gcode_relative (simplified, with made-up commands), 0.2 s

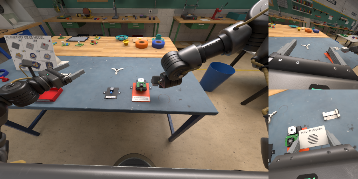R 580 -148 116, 71 0 -71, -1 -100 -1, 78. L 511 323 257, 88 -46 -7, -47 -88 -1, 110. Base. Head 1 48. Camera 129 2 522, 68 2 -74, 3 -100 0

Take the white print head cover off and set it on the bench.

T1 G91 G1 X-6.8 Y-27.1 Z-31.3 A-0.2 B0.2 C0.1 S67.6
